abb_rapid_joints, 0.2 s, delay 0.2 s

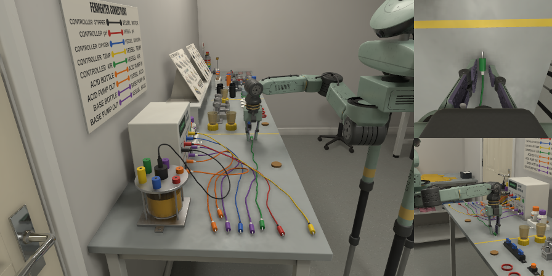R joints 93 104 -84 110 98 -93 109, 596 -302 23, 0 -13 -99, -100 2 0, 24. Torso joints 595. Base. Camera 692 969 528, 9 -92 -37, -100 -8 -4
MoveAbsJ [92.9,104.5,-84.4,110.1,98.5,-92.6,108.8], vmax, fine, tool0;
g_MoveTo 24.0;
Set_torso [594.6];
Set_base [0.0,0.0,0.0];

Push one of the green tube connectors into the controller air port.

MoveAbsJ [92.8,104.1,-84.7,110.0,98.3,-92.5,108.8], vmax, fine, tool0;
g_MoveTo 0.1;
Set_base [0.2,0.0,0.0];
